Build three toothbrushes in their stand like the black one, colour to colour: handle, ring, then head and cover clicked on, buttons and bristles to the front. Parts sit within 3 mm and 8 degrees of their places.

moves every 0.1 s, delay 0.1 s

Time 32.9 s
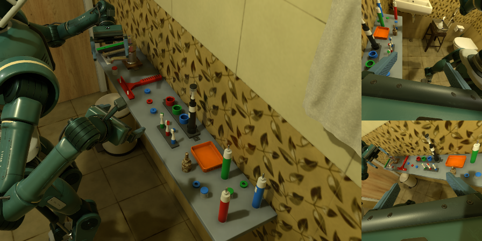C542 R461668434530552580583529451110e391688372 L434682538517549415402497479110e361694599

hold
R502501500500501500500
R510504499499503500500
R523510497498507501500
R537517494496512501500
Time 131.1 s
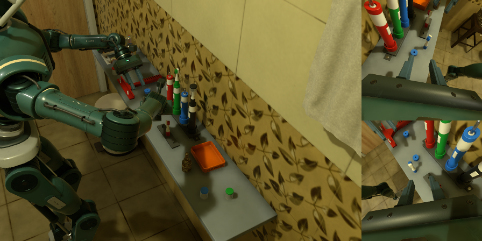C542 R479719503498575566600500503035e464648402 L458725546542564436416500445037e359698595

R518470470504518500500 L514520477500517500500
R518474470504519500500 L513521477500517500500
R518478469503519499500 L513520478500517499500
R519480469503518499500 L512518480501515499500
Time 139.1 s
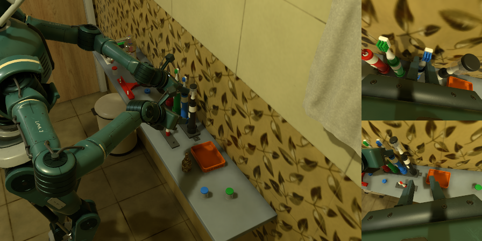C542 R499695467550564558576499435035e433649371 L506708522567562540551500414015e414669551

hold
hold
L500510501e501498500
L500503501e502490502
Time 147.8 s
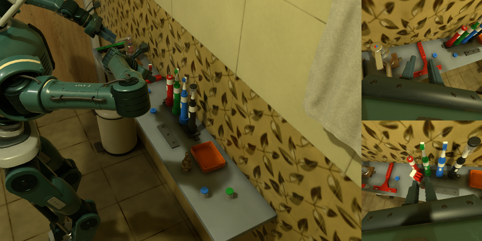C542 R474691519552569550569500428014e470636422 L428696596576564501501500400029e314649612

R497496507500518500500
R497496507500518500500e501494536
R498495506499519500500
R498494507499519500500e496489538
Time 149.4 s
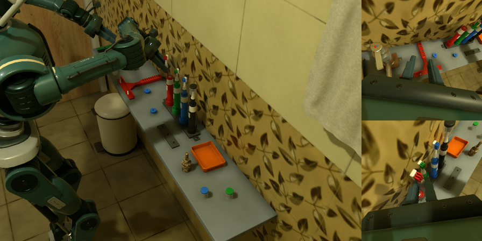C542 R489697541568570476467499406014e460643481 L428696596576564501501500400029e314649612

R510505507500503500500
hold
hold
hold
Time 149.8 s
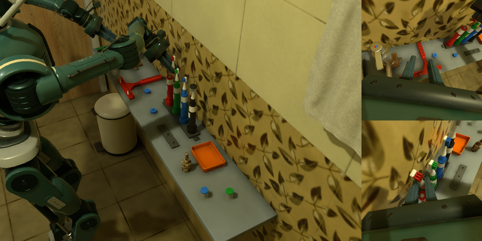C542 R494700545566570471460500408014e457646487 L429696596577564501501500400029e314649612

R496501506
R491502512
R491504512
R494505507
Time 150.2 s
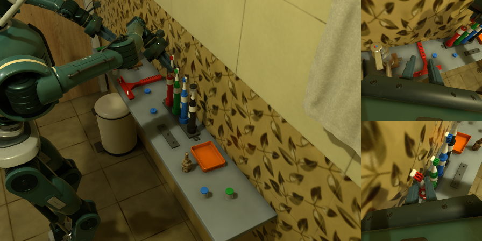C542 R492700547566570471460500408014e455647489 L429696596577564501501500400029e314649612

R498508503
R499509501
R500511500
R500513500
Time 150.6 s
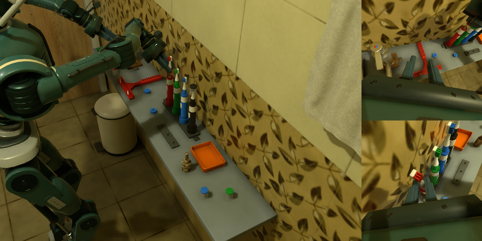C542 R491703549566569471460500408014e453649491 L428696596577564501501500400029e314649612

R500515500
R500517500
R500518499
R500522499
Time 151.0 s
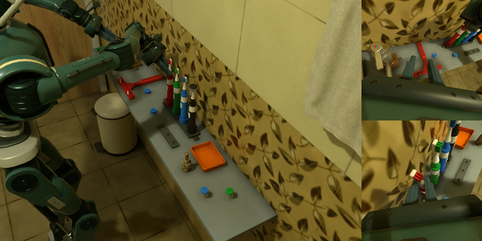C542 R491706549567568471460500408014e452651492 L428695596577564501501500400029e314648612

hold
R500518499
hold
hold
R501510500
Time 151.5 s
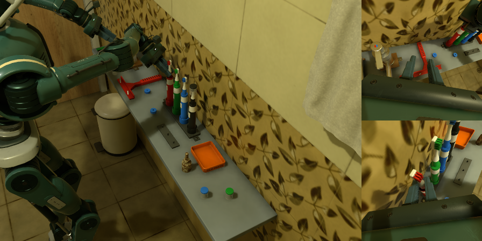C542 R491707549568568471460501408014e451652492 L428695596577564501501500400029e314648612

R501503500
R500499500
R500496499
hold
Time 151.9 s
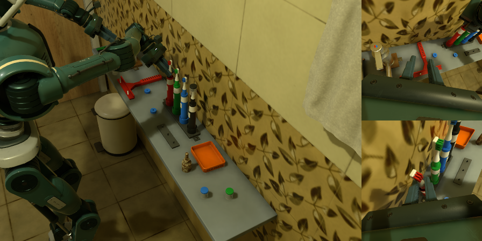C542 R491707549567569471461500408014e452652492 L429696596576564501501500400029e314649612

R500497500
R499499500500501500500
hold
hold
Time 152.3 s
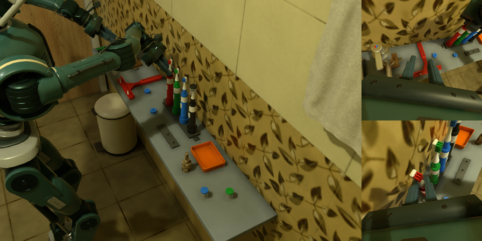C542 R491706549566569471460500408014e452651491 L429696596577564501501500400029e314649612

R500503500 L500502500500497500518
R500505500 L500504501500494500500
L499505502500490501500
R500501500500500500514 L499506503500485501500
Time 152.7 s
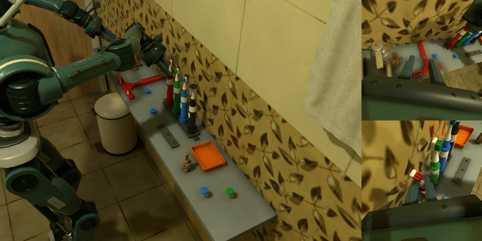C542 R491707549566569471460500408014e452652492 L429696597576564504506500400038e314649613

L499507503500483501500
R499500501 L499508503500482501500e519500506
R494494503 L499508504500482501500
R487486505 L499507503500482501500
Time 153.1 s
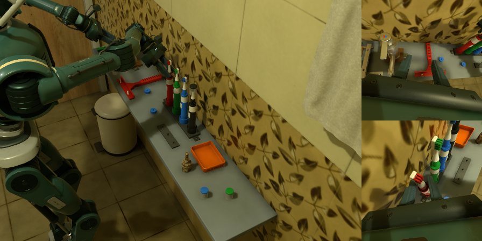C542 R491707549566569471460500408028e452652492 L428699598572566522529500404047e320649614

R479479506500499500500 L498509503500482501500
R472476504500497500500 L498509503500482500500
R471482491500493500500 L498509503499482500500
R474489476500489500500e521480475 L498510502499483501500
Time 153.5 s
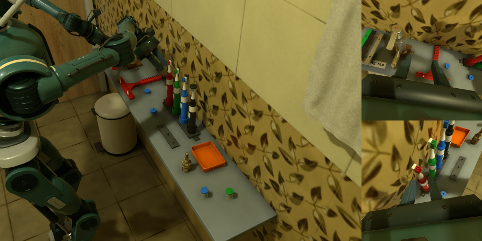C542 R482699551567569473462500408028e452647492 L427703599563566541554500416047e330651616

R481495470500486500500e522475469 L498511502500483501500
R488498470499483499500e520476468 L498513502500482501500e531506501
R493499472499482499500 L497515502500482501500e531505499
R496499474500482500500 L497515502500482501500e529509497
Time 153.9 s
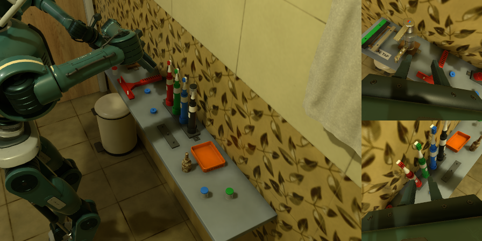C542 R473696540572568487482500402028e460637480 L426708600550567555574500433047e342654617

R499500476500482500500 L497517501499482501500e526513496
R500500477500482500500 L497518502499482500500e524513495
R501500478500482499500 L497519502500482500500
R501500479500482499500e511497459 L496520501500482501500
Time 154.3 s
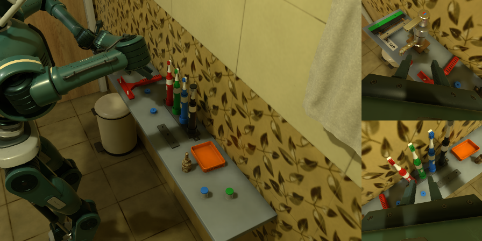C542 R472696530573568507509500400028e467633464 L425715601533568566589500455047e354659615

R502501479500482500500e509501457 L496521500499482501500e523511492
R503500480500482500500 L497521501499482500500e523506492
R504499480501482499500 L497521501499482500500e523503492
R504500481501482499500 L496521500499482500500e522504491
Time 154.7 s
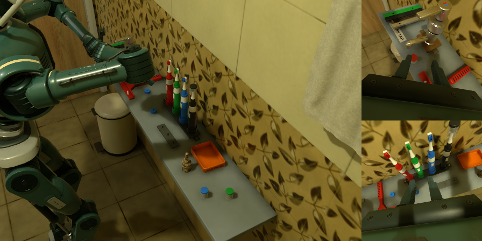C542 R473696521569567527536500407028e471631445 L424724602514568572598500481047e364663612

R505500481501482499500 L496520500499483500500e521504490
R506500481500482499500 L496520499499484500500e519502491
R507500482500482500500 L498516500500487500500
R507499483501482500500 L499510500500491500500
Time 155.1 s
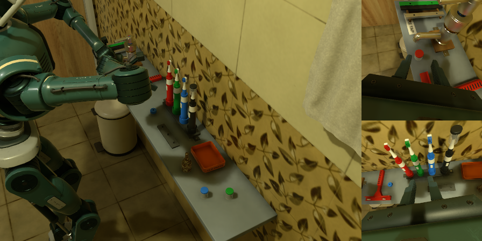C542 R475696512560566545560500420028e469631423 L422733602495569572600500507047e373665608

R508499483502482499500e481514447 L499506500
R508499483501482499500e479518450 L500502500499499500500
R509500483501483500500e478515458 L500500500
R509499485501483500500e479510466 L500499500500500500500
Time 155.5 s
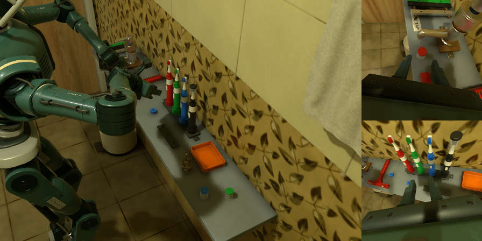C542 R479696505546565560579500439028e462636400 L422736602489569571599500515047e375667606

R507499488501487499500e483509475
R505499492501491499500
R502499496501495499500
R501499499
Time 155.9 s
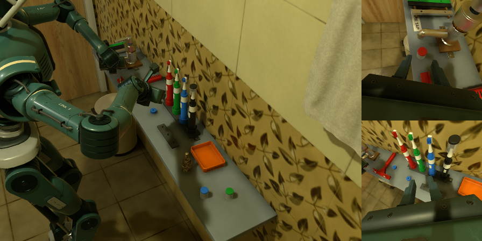C542 R482696499534565569590500456028e454640389 L422736602489569571599500515047e375667606

hold
hold
L499505505
L498510510
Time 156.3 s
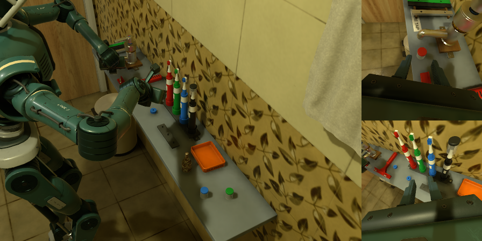C542 R482696499533564570590500457028e454640389 L422735602489569571599500515047e375667606

L497514514
L497515515
L498515515
L498514514
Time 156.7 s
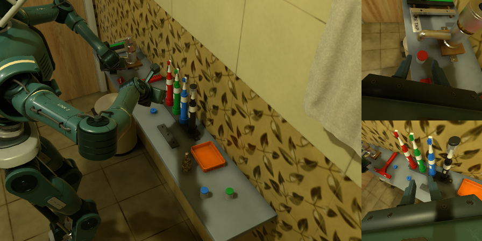C542 R482696499533564569590500457028e454640389 L421741607489569571599500516047e373668607

L498512512
L498509510
L499505506
hold
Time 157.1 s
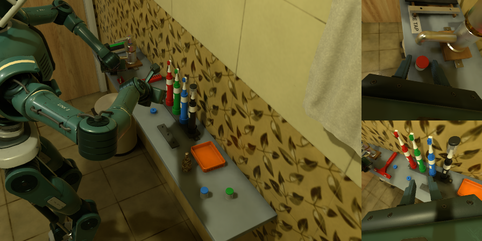C542 R482696499533564569590500457028e454640389 L420746612489569571599500515047e371670607

L500500500
L500500500500500500460
L500500500500500500460
L500500500500500500460
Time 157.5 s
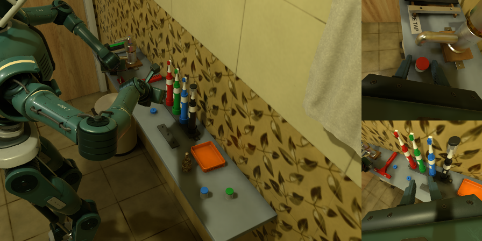C542 R482696499533564569590500457028e454640389 L420746613489569571599500515042e371670607

hold
hold
hold
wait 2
L500491500
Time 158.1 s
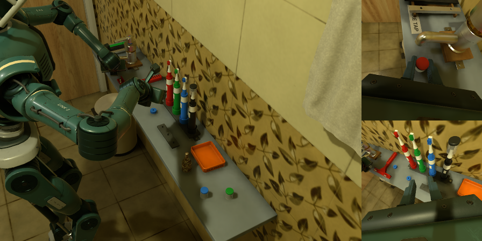C542 R482696499533564569590500457028e454640389 L420746613489569571599500515026e371670607

L502481498500501500500e500488503
L511473492500504500500
L521471484500507500500
L530469478500510500500
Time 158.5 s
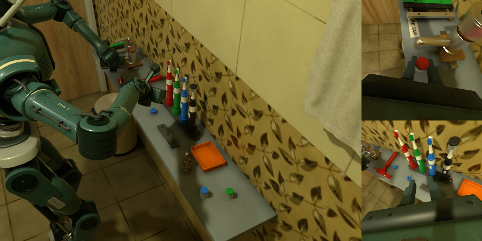C542 R482696499533564569590500457028e454640389 L422739612491569571599500513026e371666608

L534469475500511500500
L536468473500512500500
L536468472500513500500
L535468473500512500500e523483488
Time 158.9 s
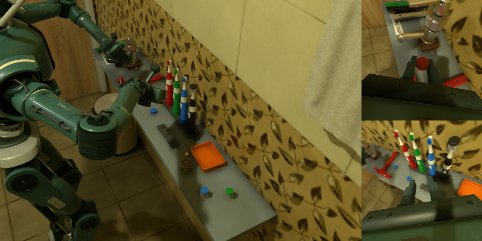C542 R482696499533564569590500457028e454640389 L436726601503570572600500497026e379661605

L536469473500512500500e524482486
L536469473500513500500
L536468473500513500500
L535467473500512499500
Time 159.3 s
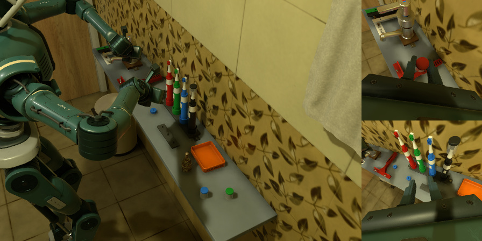C542 R482696499533564569590500457028e454640389 L451712589516569570598501478026e389654599

L535468473500512499500
L536469472500512500500
L536469472500513500500
L537471471500513499500
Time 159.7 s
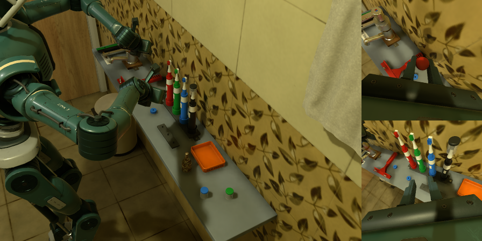C542 R482696499533564569590500457028e454640389 L466698577528570566592500461026e397647592

L538474470500513499500
L538480470500514500500
L536485471500513500500
L529491477500510499500
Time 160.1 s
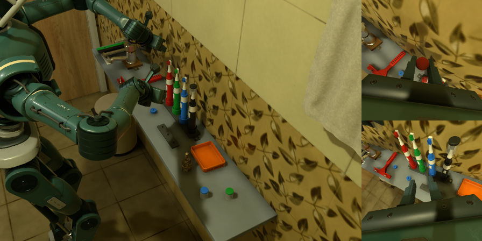C542 R482696499533564569590500457028e454640389 L482687564541570559582501443026e405642582

L520497484500507499500
L510500493500504499500
R500500500
hold
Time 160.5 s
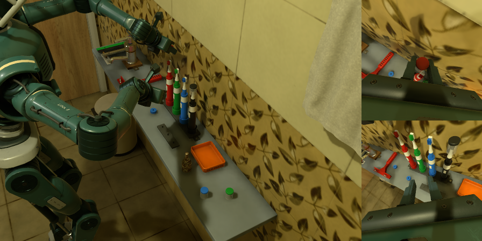C542 R482696499533564569590500457028e454640389 L491685556547569555576500435026e409642575

L499500500
L499501498
L498502492
L497505487
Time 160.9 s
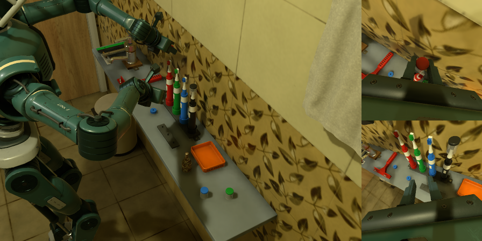C542 R482696499533564569590500457028e454640389 L491685556548569554575500434026e408642576

L497507488
L498508493e502499496
L499509497500500501500e501501498
L500510499e501503498
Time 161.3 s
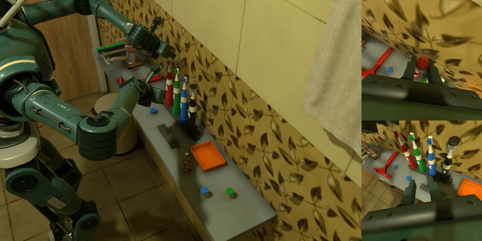C542 R482696499533564569590500457028e454640389 L490687552548569554575500434026e410642573

L500512500e500506500
L500513500
L500513500
L500514500
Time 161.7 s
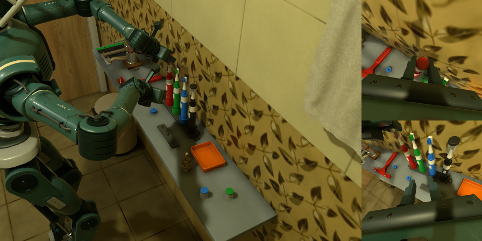C542 R482696499533564569590500457028e454640389 L490692551547570554575500434026e410644573

L500513500
L499514500
L499516499
L500520500
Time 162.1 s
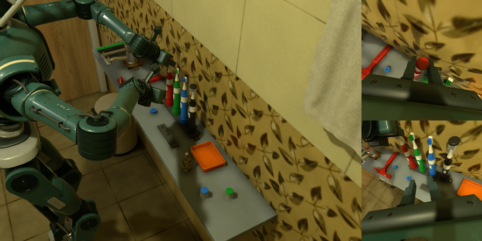C542 R482695499533564569590500457028e454640389 L490696551548568555575500434026e410647573

L500521500
hold
hold
L500512500
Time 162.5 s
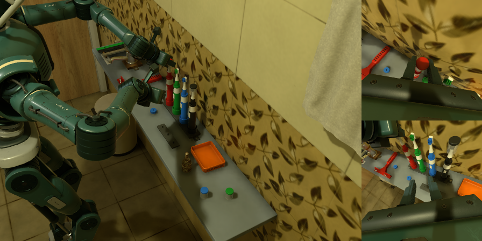C542 R481695498533564570590500457028e454640389 L490696551549567556576499435026e410647572

L500503501
L500499501
L500496501
hold
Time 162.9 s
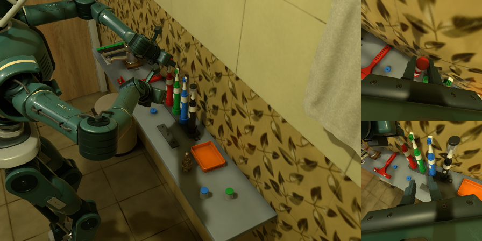C542 R482696499533564569590500457028e454640389 L490696551547569554575500434026e410647573

hold
hold
hold
R507502493500501500518 L499502500
R515504485500502500500e491508488 L500504500
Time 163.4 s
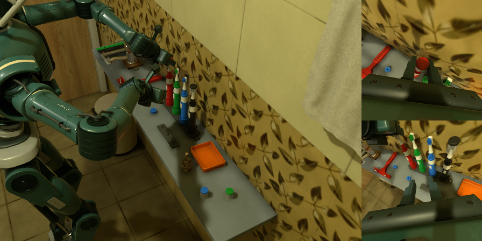C542 R482696499533564569590500457028e454640389 L490695551547569554575500434026e410646573

R525506475500504500500e486514484 L500504499
R533509467500506500500e483514482 L500501499500500500514
R538510463500506500500
R539510462500506500500 L499499500
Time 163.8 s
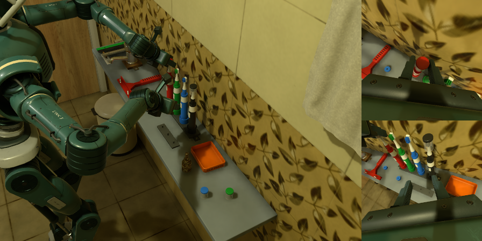C542 R494699487537564567587500451046e448645382 L490696551547569554575500434035e410647573

R540510461500507499500 L496494495
R539510461499507499500 L492487490
R537513460499507500500 L486480485500501500500
R535516459500507500500 L480476484500502500500
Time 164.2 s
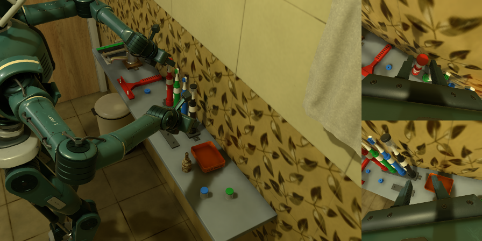C542 R511703470544564563582500443046e443647378 L488692548548569554575500434040e410645573

R531521458500508499500 L475480497500507500500
R527525458500508499500 L472488511501513500500
R523529459499508500500 L471494521501517499500
R520532459499508500500 L471497524500518499500
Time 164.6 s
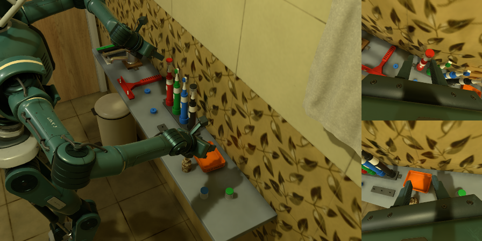C542 R523713452550564558575500434046e441649376 L477685549555568548565500424040e405640581

R517534460499507500500 L472497524500517500500
R515533461499507499500 L473497522501516500500e457496538
R514532462499507499500 L473498522501517499500e452496535
R514532463499507500500 L471498523500517499500
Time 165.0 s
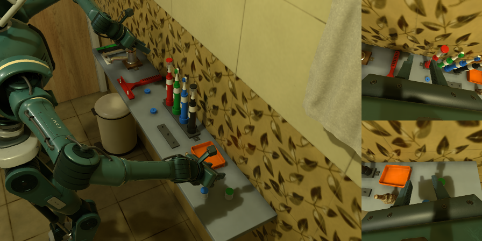C542 R530727435556564552568500427046e442651377 L465684559567567532543500410040e387638600

R511526470500505500500 L470497523500517499500
R507519479500504500500 L471497523500518499500
R503510489 L470497523500518499500
L470497523500517499500
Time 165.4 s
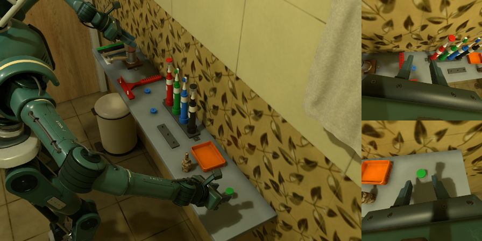C542 R535737424560564548563500422046e444656379 L452682569574566513518500402040e362639613

L471497523500517499500
R500501500 L473497521500516499500e441502500
L479497516500513499500
L486497511500509499500
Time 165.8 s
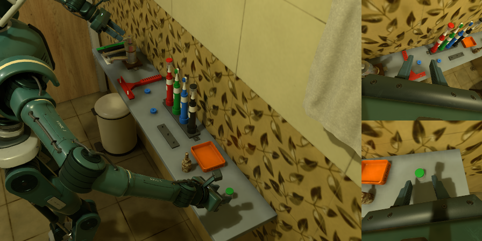C542 R535737424560564548563500422046e444657379 L440681578576565495494500400040e334642617

L493499506
hold
hold
R503504504 L500500501
